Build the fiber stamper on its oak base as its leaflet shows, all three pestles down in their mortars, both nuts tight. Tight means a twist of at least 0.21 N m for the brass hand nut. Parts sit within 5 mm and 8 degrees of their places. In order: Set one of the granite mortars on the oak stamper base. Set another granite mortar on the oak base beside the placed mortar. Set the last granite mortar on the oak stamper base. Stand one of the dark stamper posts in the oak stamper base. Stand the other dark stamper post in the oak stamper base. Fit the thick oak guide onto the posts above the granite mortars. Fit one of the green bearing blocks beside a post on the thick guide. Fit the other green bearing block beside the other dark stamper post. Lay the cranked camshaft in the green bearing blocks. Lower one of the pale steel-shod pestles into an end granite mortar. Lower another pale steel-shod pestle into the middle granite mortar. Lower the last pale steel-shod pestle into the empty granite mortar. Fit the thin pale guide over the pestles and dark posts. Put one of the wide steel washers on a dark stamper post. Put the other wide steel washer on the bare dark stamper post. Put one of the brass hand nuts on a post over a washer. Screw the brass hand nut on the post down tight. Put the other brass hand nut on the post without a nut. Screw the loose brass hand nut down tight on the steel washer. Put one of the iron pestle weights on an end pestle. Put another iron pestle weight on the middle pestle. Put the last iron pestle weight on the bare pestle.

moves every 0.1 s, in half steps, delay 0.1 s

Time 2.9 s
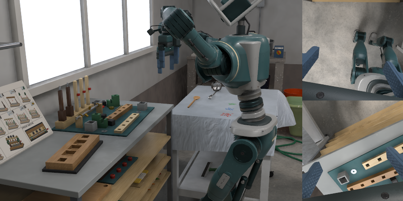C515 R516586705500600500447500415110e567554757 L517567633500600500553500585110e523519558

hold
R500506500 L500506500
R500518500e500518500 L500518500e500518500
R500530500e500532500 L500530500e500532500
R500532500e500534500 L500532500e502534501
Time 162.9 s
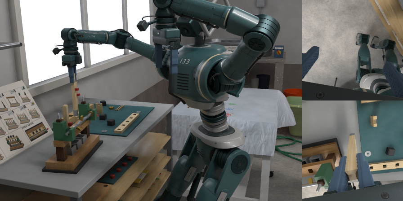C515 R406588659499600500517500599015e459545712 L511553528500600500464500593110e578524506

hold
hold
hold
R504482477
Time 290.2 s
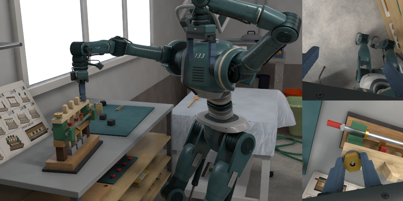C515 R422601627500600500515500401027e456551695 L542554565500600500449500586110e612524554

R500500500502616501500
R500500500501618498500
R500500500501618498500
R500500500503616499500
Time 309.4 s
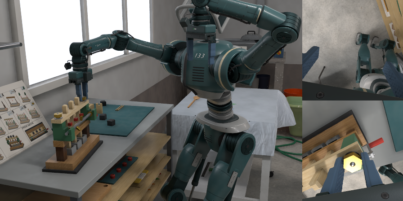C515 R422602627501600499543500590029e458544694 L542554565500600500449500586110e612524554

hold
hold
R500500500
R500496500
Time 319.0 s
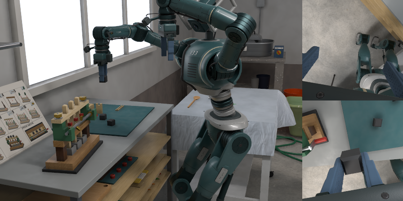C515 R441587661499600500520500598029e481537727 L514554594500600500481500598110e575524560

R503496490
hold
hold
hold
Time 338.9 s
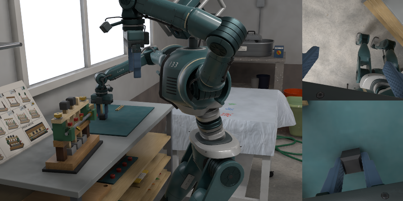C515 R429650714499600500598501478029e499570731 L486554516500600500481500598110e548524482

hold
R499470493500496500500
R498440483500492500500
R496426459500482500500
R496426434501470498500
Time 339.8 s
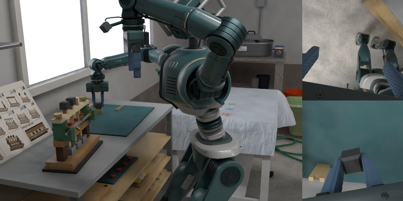C515 R427626690499600500599501515029e492564728 L486554516500600500481500598110e548524482

R491438410500460500500e453470473
R493442411498460499500e448468466
R491438410498460499500e450462463
R491436410500460500500
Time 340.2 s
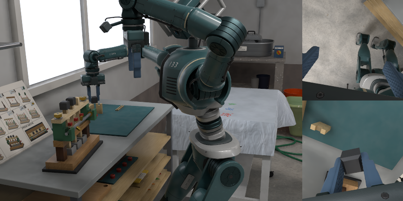C515 R425612671499600500590501544029e482557721 L486554516500600500481500598110e548524482

R493438411500458500500
R493438411500458500500
R491438410500460500500
R491440410500460500500
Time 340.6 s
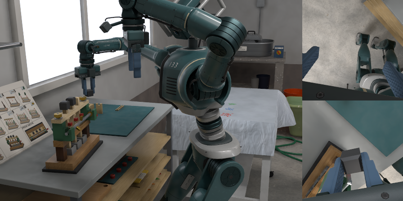C515 R423599651499600500572500569029e470549710 L486553516500600500481500598110e548524482

R492442408500458500500
R491444406500458500500e462460428
R491448403499458502500
R491454403499456502500
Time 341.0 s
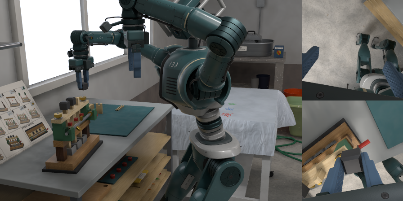C515 R421588633500600501550500586029e463543698 L486553516500600500481500598110e548524482

R492468401500454500500
R491486406500458500500
R494516437500472500500
R497540473499488502500
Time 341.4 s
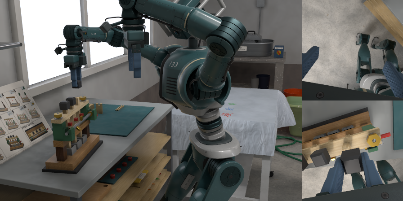C515 R420584612500600501519499598029e455539678 L486554516500600500481500598110e548524482

R498532495497496501500
hold
hold
hold
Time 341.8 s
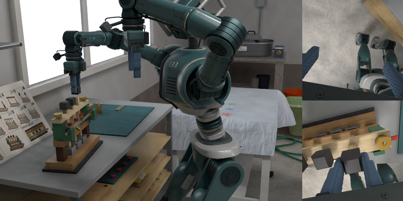C515 R419588611499600500517500598029e455541678 L486554516500600500481500598110e548524482

R500508500
R500518500501502498500
R500522500
R500518500
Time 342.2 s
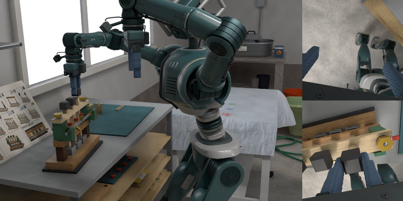C515 R419591611500600500518500598029e454542678 L486554516500600500481500598110e548524482

R500516500
R500516500
R500516500
R500514500
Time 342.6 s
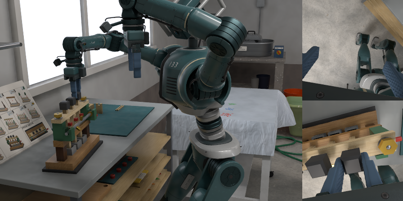C515 R419595611500600500518500598029e454544678 L486554516500600500481500598110e548524482

R500508500
hold
hold
R502502501502498501514
R502502501502498501512
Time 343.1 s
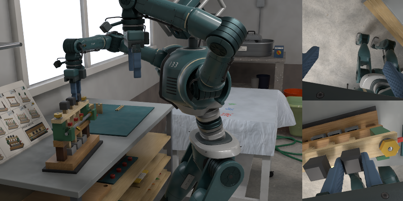C515 R419596611500600500518500598033e453545678 L486554516500600500481500598110e548524482

R500502500500500500500
hold
R500484500
R500456500
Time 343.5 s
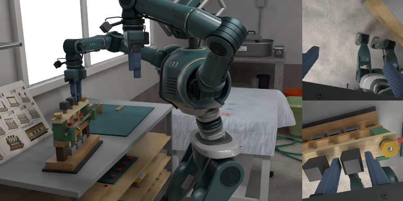C515 R419595611500600500518500598041e454544678 L486554516500600500481500598110e548524482

R512434495500500500528e511464492
R530424487
R555434480
R579458474
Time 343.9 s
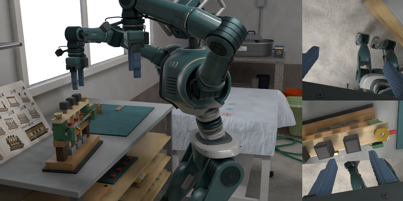C515 R424582609500600500518500598059e455538677 L486554516500600500481500598110e548523482

R582480473
R568488477
R543492485
R518498492
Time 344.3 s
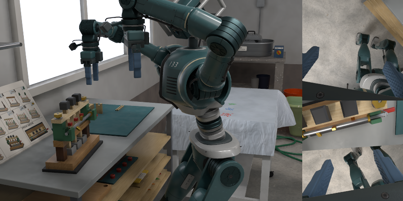C515 R440577604499600500518500598069e458533677 L487554516500600500481500598110e548523482

hold
hold
hold
R499514527499516497466
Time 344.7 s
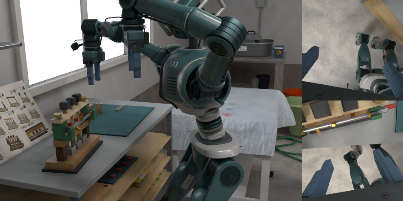C515 R441577603500600500518500598069e458533676 L486554516500600500481500598110e548523482

R497528558497534494500
R495538582495550493500
R496544592494558490500
R496546597494560490500
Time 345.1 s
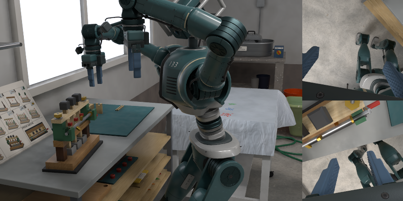C515 R440585619505600496550501587040e462538692 L486554516500600500481500598110e548523482

R494546596494560490500e546534590
R494548593493558492500
R494548593492558493500
R494552593491558495500
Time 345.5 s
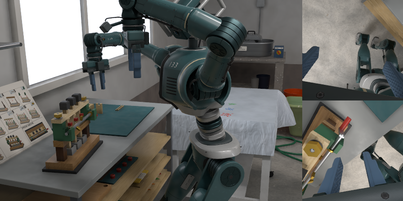C515 R439594637507599489579501561035e470545707 L486554516500600500481500598110e548524482

R492552592491558495500
R492552592491558495500
R491550589490556497500
R493542574492546498500
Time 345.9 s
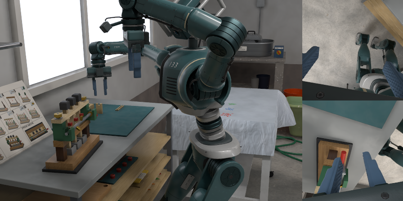C515 R437605657504598479598501521035e484557723 L486554516500600500481500598110e548524482

R495530554495534497500
R497516530497518498500
R499506511500506500500
R500500500
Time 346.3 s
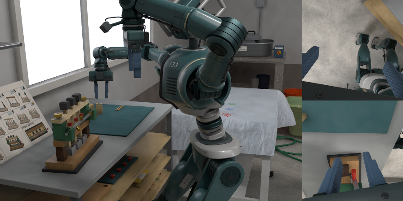C515 R436611668500597474600500500035e495564729 L486554516500600500481500598110e548524482

hold
hold
hold
B501501499
B503505496
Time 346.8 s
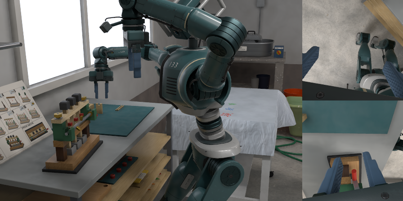C515 R436611667500597475600500500035e495564729 L486554516500600500481500598110e548524482

R498500499 B505512493
B509519489
B512524485
B514528482
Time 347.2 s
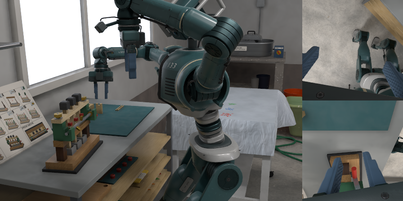C515 R436611664499597475600500497035e496564725 L483553511500600500484500599110e544524477

B515531481
B517533480
B518535478
B517534478
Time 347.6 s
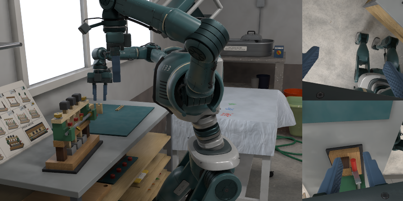C515 R435611656497597475600500491035e498564714 L473553501500600500490500599110e533524464

B516533479
B515530481
B514527484
B511522486
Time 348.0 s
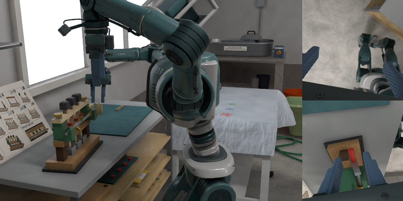C515 R434611646496597475599500485035e501564699 L461554489500600500496500600110e517524447

B508517489
B505511493
hold
hold
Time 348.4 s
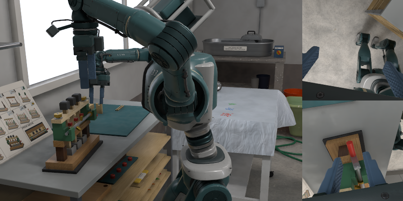C515 R433611643495597475598500482035e502563694 L457554486500600500499500600110e512524442

hold
hold
hold
R499510497
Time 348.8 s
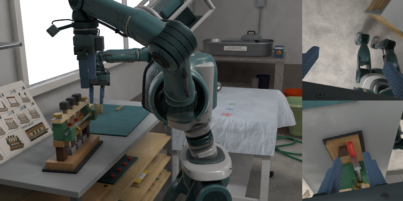C515 R434611644495597475598500483035e502563694 L457554486500600500499500600110e512524442

R499518497
R501514498
hold
hold
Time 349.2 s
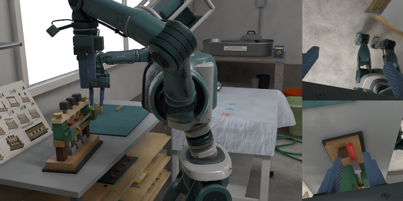C515 R433613643495597475598500483035e502564694 L457554486500600500499500600110e512524442

hold
R499522493
R498544487497500501500
R498554487
R498552487
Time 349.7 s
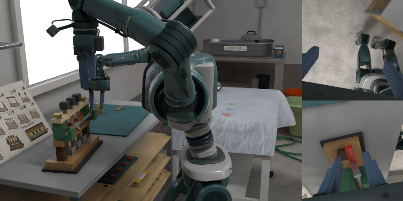C515 R433619642495596474598500483035e501565694 L457554486500600500499500600110e512524442

R500542488
R499528493
R500514496
hold
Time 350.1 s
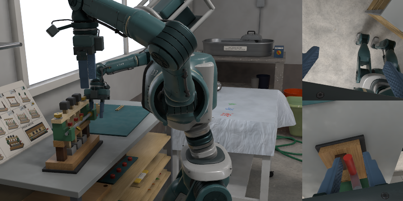C515 R433627640495596474598500483035e499566694 L457554486500600500499500600110e512524442

R500500500
R500500500500500500497
hold
R500500500500500500497
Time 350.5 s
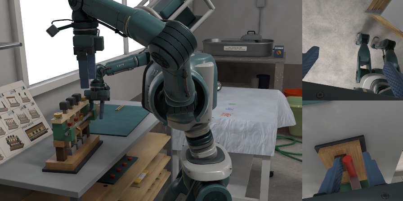C515 R433628639495596474598500483032e499566694 L457554486500600500499500600110e512524442

hold
R500500500500500500497
hold
R500500500500500500497
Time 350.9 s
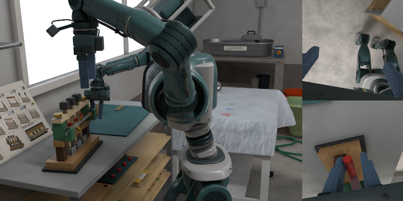C515 R433628639495596474598500483026e499566694 L457554486500600500499500600110e512524442

hold
R500500500500500500497
hold
R500500500500500500497
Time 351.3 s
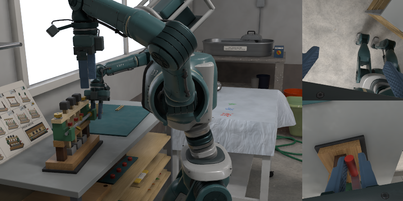C515 R433628639495596474598500483020e499566694 L457554486500600500499500600110e512524442

hold
R500500500500500500497
hold
R500500500500500500497
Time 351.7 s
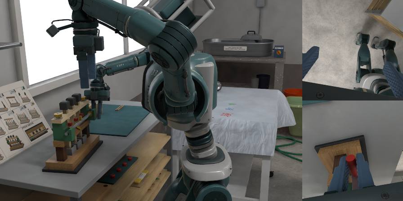C515 R433628639495596474598500483014e499566694 L457554486500600500499500600110e512524442

hold
hold
R500500500500500500496
R500500500500500500509
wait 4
R502500501
R504500500
R504500500
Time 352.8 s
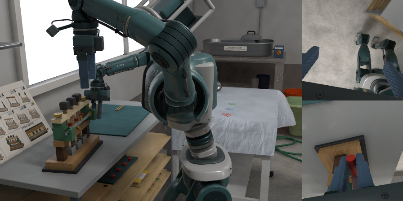C515 R433628639495596474598500483014e500566694 L457554486500600500499500600110e512524442

hold
hold
R500500500500500500516
hold
hold
